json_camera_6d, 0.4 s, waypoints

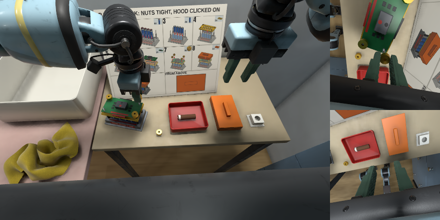R 176 -83 380, -1 53 85, 100 -4 3, 35. L -84 -46 477, 0 52 85, 5 -85 52, 19. Base. Head -3 58. Camera 1298, 0 -54 -84
{"right": {"position": [0.176, -0.083, 0.380], "rotation": [-0.055, -0.847, 0.529, 0.998, -0.044, 0.035], "gripper": 0.035}, "left": {"position": [-0.084, -0.046, 0.477], "rotation": [-0.999, -0.042, 0.026, 0.049, -0.850, 0.524], "gripper": 0.019}, "base": [0.000, 0.000, 0.000], "head": [-0.051, 1.006]}

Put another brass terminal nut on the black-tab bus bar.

{"right": {"position": [0.176, -0.083, 0.381], "rotation": [-0.059, -0.851, 0.521, 0.998, -0.046, 0.037], "gripper": 0.035}, "left": {"position": [-0.086, -0.036, 0.485], "rotation": [-0.999, -0.043, 0.026, 0.050, -0.850, 0.524], "gripper": 0.011}, "base": [0.000, 0.000, 0.000], "head": [-0.050, 1.004]}
